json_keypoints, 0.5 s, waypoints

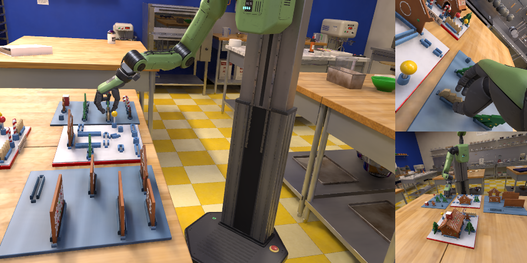R 466 -402 48, -5 -8 -100, 79 -62 0, 22, tips 15 28 124, 24 65 125, 6 65 125, -10 40 66. Base. Camera 1265 613 471, -76 -54 -36, -60 79 8
{"arm": {"points": [472.1, -392.3, 167.4, 449.1, -388.6, 47.8, 482.0, -414.4, 48.0], "thumb": [14.8, 28.2, 124.3], "index": [23.9, 64.9, 125.0], "middle": [6.1, 64.9, 125.3], "ring": [-9.8, 40.4, 66.0]}, "base": [0.0, 0.0, 0.000]}

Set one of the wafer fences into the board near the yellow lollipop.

{"arm": {"points": [471.0, -393.3, 157.4, 449.2, -388.7, 37.6, 481.9, -414.3, 37.9], "thumb": [14.1, 28.3, 124.4], "index": [23.9, 65.0, 125.0], "middle": [6.1, 65.0, 125.2], "ring": [-9.8, 40.4, 66.1]}}
